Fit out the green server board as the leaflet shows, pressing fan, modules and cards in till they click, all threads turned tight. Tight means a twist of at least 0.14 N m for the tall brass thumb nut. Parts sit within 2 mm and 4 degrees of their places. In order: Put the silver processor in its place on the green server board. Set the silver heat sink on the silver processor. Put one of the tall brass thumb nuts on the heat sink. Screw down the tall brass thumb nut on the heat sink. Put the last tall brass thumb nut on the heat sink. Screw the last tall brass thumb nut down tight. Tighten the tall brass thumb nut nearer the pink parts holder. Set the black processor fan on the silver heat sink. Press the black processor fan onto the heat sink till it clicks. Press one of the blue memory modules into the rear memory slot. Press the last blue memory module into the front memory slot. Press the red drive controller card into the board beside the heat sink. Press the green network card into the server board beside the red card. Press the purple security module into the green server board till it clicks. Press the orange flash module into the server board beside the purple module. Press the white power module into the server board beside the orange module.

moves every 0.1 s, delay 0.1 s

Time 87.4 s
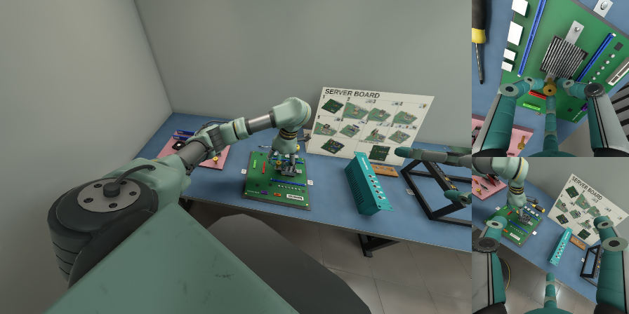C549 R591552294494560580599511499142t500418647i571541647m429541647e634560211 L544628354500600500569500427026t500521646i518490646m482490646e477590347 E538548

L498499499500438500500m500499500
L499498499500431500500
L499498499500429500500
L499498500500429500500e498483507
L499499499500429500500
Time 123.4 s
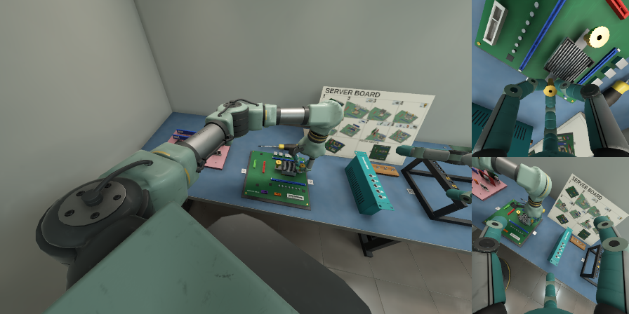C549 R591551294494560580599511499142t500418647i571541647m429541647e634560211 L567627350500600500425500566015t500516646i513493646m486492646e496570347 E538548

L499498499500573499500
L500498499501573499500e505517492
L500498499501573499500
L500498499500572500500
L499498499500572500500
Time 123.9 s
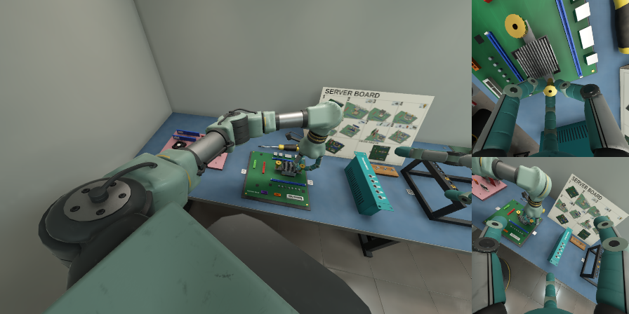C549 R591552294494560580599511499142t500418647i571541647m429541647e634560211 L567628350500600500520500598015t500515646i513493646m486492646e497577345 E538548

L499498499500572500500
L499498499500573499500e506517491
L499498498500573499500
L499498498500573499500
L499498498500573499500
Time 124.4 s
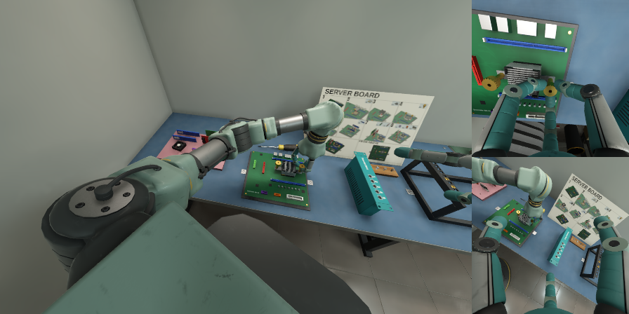C549 R591552294494560580599511499142t500418647i571541647m429541647e634560211 L567628350500600500595500532015t500515646i513493646m486492646e498583342 E538548

L499498499500573499500
L499498499500573499500e508515489
L498498499500560500500t500493497i491505496m509505495
L498498499500539500500t500501500i500501500m501500500
L498498499500519500500t500502500i501499500m499499500
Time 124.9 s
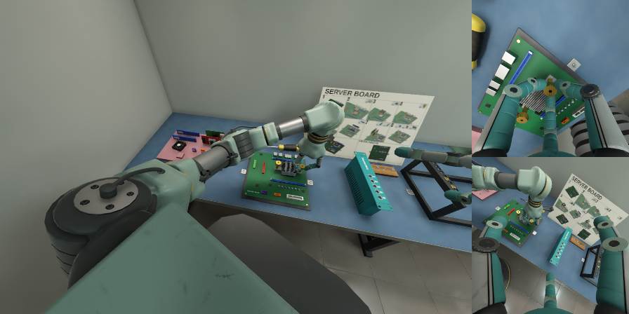C549 R591552294494560580599511499142t500418647i571541647m429541647e634560211 L567628350500600500579500439016t500516646i514493646m486492646e500589339 E538548

Lt500502500i502499500m498499500
Lt500503499i503499499m497498499
Lt500502500m498499500
hold
Lt500501500i502499500
L499498499500496500500t500501501i501498501m499499501
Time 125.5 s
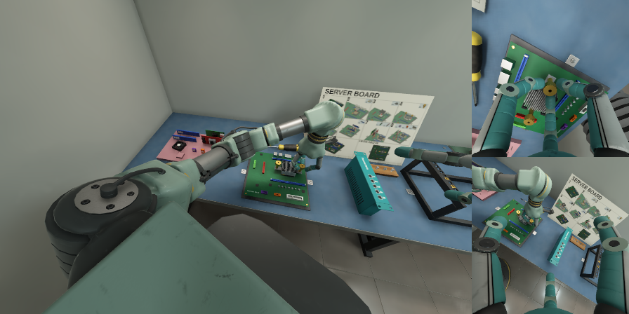C549 R591552294494560580599511499142t500418647i571541647m429541647e634560211 L567628349500600500573500431024t500520646i517491646m482490646e500590338 E538548

L499498499500477500500t500502501
L498498500500455500500
L498498500500438500500t500501500i501500500e498490506
L498498500500431500500
L498499500500429500500
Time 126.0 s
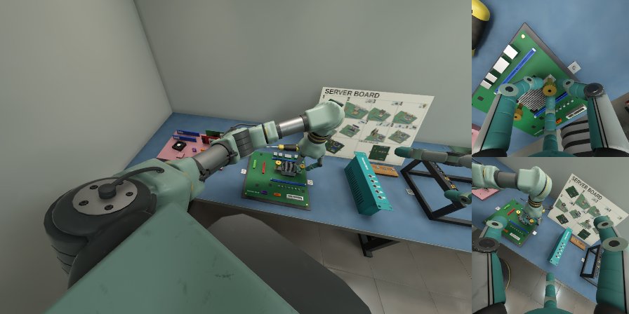C549 R591552294494560580599511499142t500418647i571541647m429541647e634560211 L567628349500600500594500465027t500522647i518489647m481489647e499587340 E538548

L498498500500429501500
L499498500500428500500
L498498500500428500500e499488505
L498499499500428500500
L499498499500428500500
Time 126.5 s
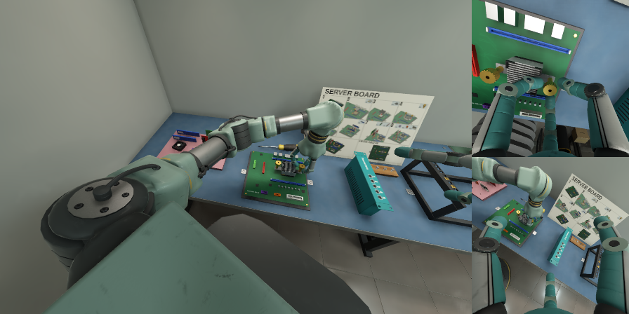C549 R591552294494560580599511499142t500418647i571541647m429541647e634560211 L567628350500600500578500562028t500522647i519489646m481489647e498581343 E538548

L499498499500428501500
L498498500500429501500
L498498500500429500500
L498499500500429500500
L499499499500428500500e502490502
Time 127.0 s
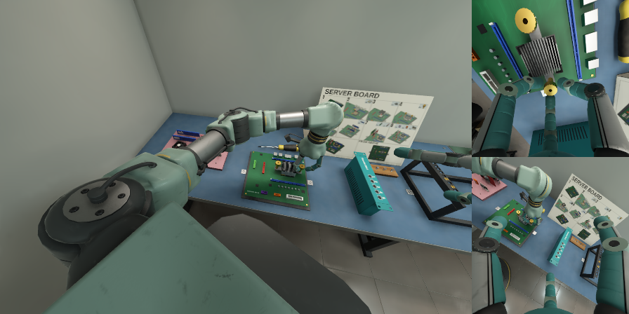C549 R591552294494560580599511499142t500418647i571541647m429541647e634561211 L567628350500600500487500599028t500522647i519489646m481489647e497576346 E538548

L499499499500428500500
L499499500500428500500
L498498500500428500500
L498498500500428500500
L498498500500428500500
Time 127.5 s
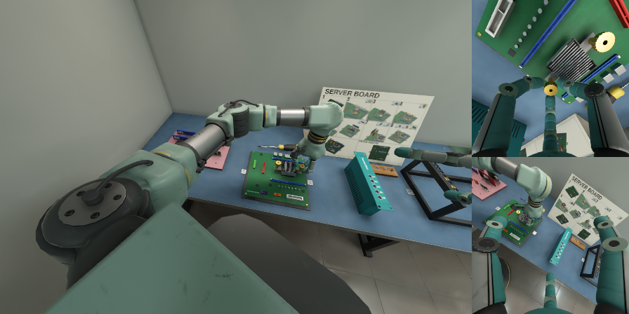C549 R591552294494560580599511499142t500418647i571541647m429541647e634560211 L567628349500600500408500540028t500522647i519489646m481489647e496570347 E538548

L499498499500429500500
L499498500500429500500
L499499499500428500500
L499498499500428500500
L498499499500428500500
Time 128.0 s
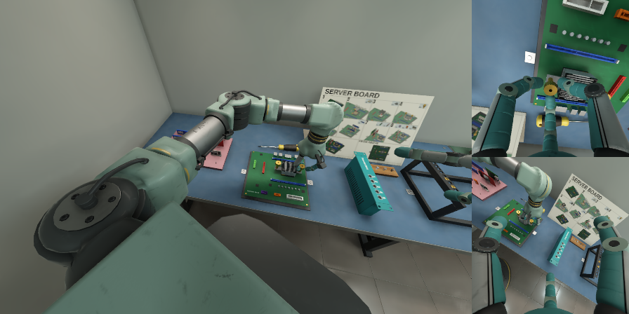C549 R591552294494560580599511499142t500418647i571541647m429541647e634560211 L567628350500600500419500442028t500522647i519489646m481489647e497563348 E538548

L498498500500428500500
L498499500500428500500
L499498500500431500500t500496500i497501500m504502500
L499499500500446500500t500495500i496502500m505503500
L499499499500463500500t500495500
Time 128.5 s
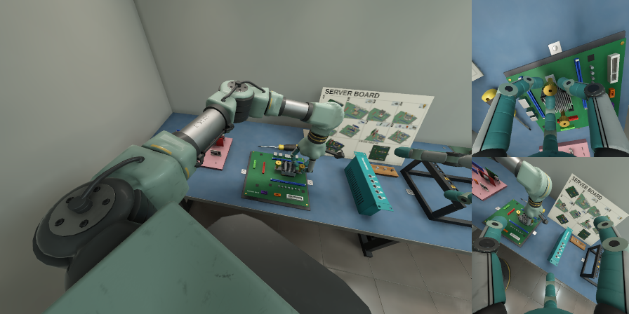C549 R591552294494560580599511499142t500418647i571541647m429541647e634560211 L567628349499600500508500400027t500521647i519490646m482489647e498556348 E538548

L499499499500480499500t500495500i496502500m505503500
Lt500497500i496502500m501501499
Lt500500499i498501500m500501499
L499499500500504500500t500494497i493504496m509506495
L499499500500524500500t500488494i487507492m516510491
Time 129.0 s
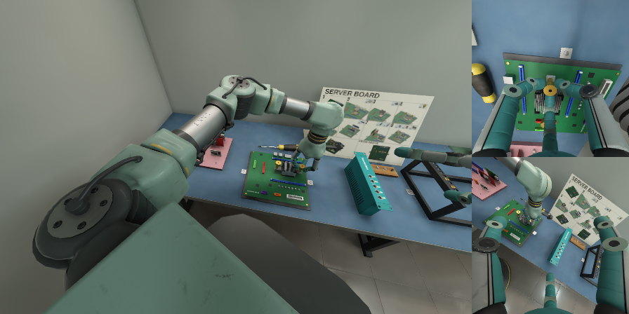C549 R591552294494560580599511499142t500418647i571541647m429541647e634560211 L567628349500600500541500409019t500517647i515491647m485490647e498553348 E538548

L499499499500546500500m515510492
L498499499500562500500
L498498499500569500500i490508494e500523499
L498498499500572499500i489509493m515510491
L499498499500573499500t500487494i487510492m517511490
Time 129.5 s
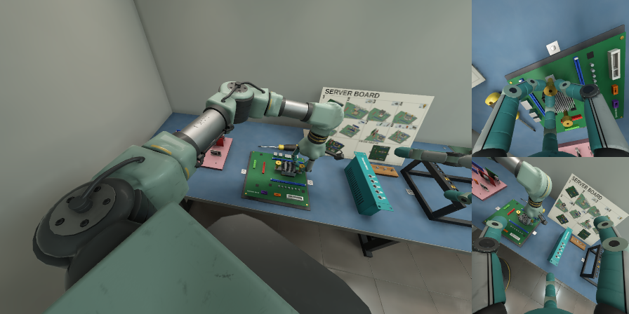C549 R591552294494560580599511499142t500418647i571541647m429541647e634560211 L567628349500600500481500402016t500516646i513491646m486491647e497558348 E538548

L498498499500573499500t500485493i485511491m519512489
L499498499500573500500t500485492i484511490m519512488
L499498499500572500500
L499498499500572500500
L499498499500572499500
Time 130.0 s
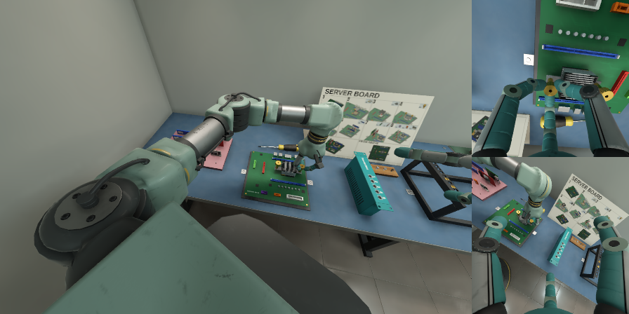C549 R591552294494560580599511499142t500418647i571541647m429541647e634560211 L567628349500600500406500467015t500515646i513492646m487491646e496566348 E538548

L499498499500573499500
L499498500500573499500
L499498500500573500500
L499498500500573500500
L499498499500573500500
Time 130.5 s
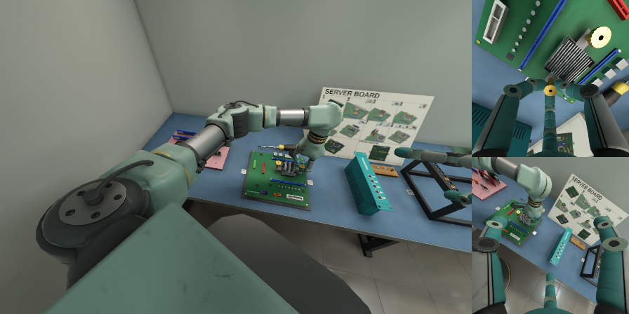C549 R591552294494560580599511499142t500418647i571541647m429541647e634560211 L567628349500600500424500565015t500516646i513492646m487491646e496572347 E538548

L499498499500572499500
L499498499500572499500
L499498499500573499500e504517493
L499498499500573499500i484511490m517513489
L499498499500573499500
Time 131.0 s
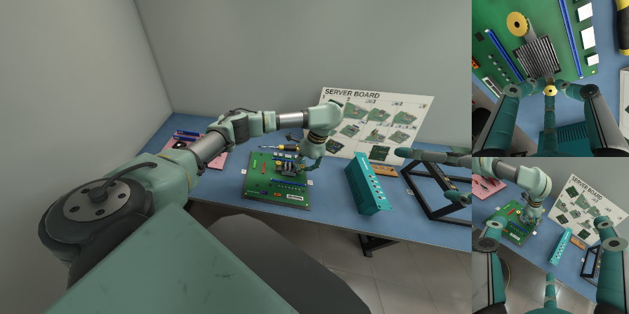C549 R591552294494560580599511499142t500418647i571541647m429541647e634560211 L567628349500600500518500598015t500515646i513492646m487491646e497577345 E538548

L499498499500572499500
L499498499500573500500e507516490
L499498499500573500500
L499498499500573499500
L499498499500572499500
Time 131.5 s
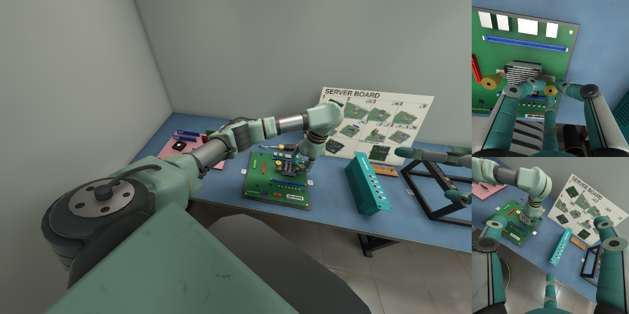C549 R591552294494560580599511499142t500418647i571541647m429541647e634560211 L567628349500600500594501534015t500515646i513492646m487492646e499584342 E538548

L499498499500572499500
L499498499500569499500t500488495i488509493m514510492
L499498499500551499500t500496499i496503498m505504498
L499498499500529500500t500501500i501500500m499500500
Lt500502500i502499500m498499500
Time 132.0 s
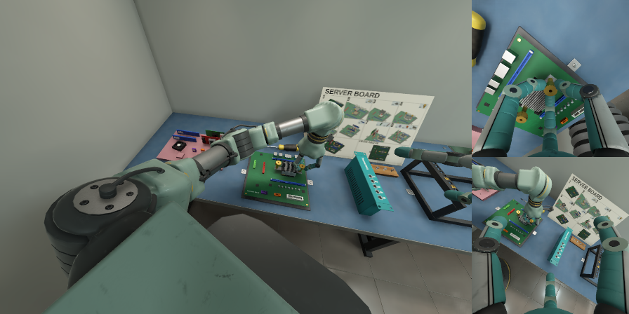C549 R591552294494560580599511499142t500418647i571541647m429541647e634560211 L567628350500600500581500441016t500516647i514492646m487491647e500589339 E538548

Lt500503499i503499499m498499499
Lt500504499i503499499m497498499
Lt500503500i503499500
Li501499500
Lt500501500m498499500
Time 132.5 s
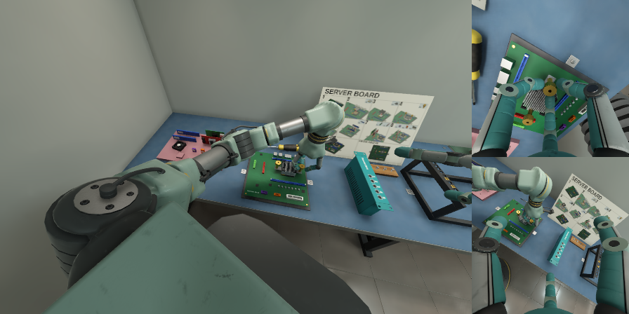C549 R591552294494560580599511499142t500418647i571541647m429541647e634560211 L567628349499600500574500433025t500521646i518489646m483489646e500589339 E538548

L498498500500488500500t500501500i501500501m499500500e502501498
L498498500500466500500
L498498499500446500500
L498498500501434500500
L498498500501430500500
